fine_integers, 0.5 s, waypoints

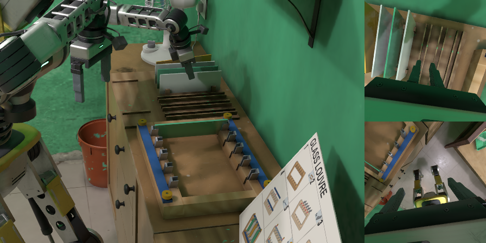R 278 -24 326, 0 0 -100, 0 -100 0, 110. L 303 562 123, 17 31 -94, 59 -79 -16, 22. Base. Camera 908 -1083 941, -31 81 -50, 92 38 5
27795,-2440,32634,-31409,-1,2,11000,30259,56156,12341,-27348,-8676,-3729,2235,0,0,0

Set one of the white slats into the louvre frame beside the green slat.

27802,-2458,32618,-31416,0,-1,11000,22293,70754,11296,-28195,-9299,-5430,2235,-22,0,-4
